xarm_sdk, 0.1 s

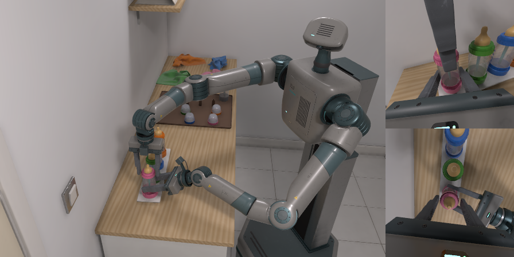R 787 -48 130, 0 0 -100, -89 46 0, 68. L 791 -52 59, 72 -55 -42, -61 -79 0, 57. Base. Camera 1009 1047 1111, -29 -77 -57, -94 35 1
right.set_servo_cartesian([786.7, -47.7, 130.4, -180.0, -0.2, -117.7])
right.set_gripper_position(455)
left.set_servo_cartesian([791.2, -51.7, 58.7, -180.0, -64.9, -37.6])
left.set_gripper_position(382)
base.move(0.0, 0.0, 0.0)

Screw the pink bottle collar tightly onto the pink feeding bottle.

right.set_servo_cartesian([787.3, -47.9, 130.3, -180.0, -0.3, -91.9])
left.set_servo_cartesian([791.4, -52.2, 57.6, -180.1, -64.9, -37.5])
left.set_gripper_position(347)
base.move(0.1, -0.2, 0.0)
